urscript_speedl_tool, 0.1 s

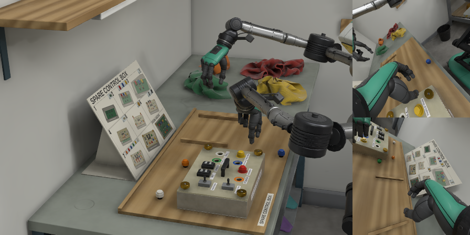R 131 713 2038, 1 100 1, -77 1 -63, 37, tips 15 21 124, 23 72 125, 6 73 125, -10 40 66, -21 39 60. L 231 777 1700, 1 100 -1, -31 0 -95, 34, tips 15 -23 125, 24 -71 125, 6 -71 125, -10 -41 66, -21 -39 60. Base. Camera 898, -1 38 92, 100 2 0

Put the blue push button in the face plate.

speedl(in_tool([0.000, 0.000, 0.000, 0.00, 0.00, 0.00]), a=5) # right
rq_move(157) # right
set_thumb([0.000, 0.000, 0.000]) # right
set_index([0.000, 0.000, 0.000]) # right
set_middle([0.000, 0.000, 0.000]) # right
set_ring([0.000, 0.000, 0.000]) # right
set_little([0.000, 0.000, 0.000]) # right
speedl(in_tool([0.147, -0.186, 0.056, 0.00, 0.00, 0.00]), a=5) # left
rq_move(165) # left
set_thumb([0.000, 0.000, 0.000]) # left
set_index([0.000, 0.000, 0.000]) # left
set_middle([0.000, 0.000, 0.000]) # left
set_ring([0.000, 0.000, 0.000]) # left
set_little([0.000, 0.000, 0.000]) # left
set_base([0.000, 0.000, 0.00])
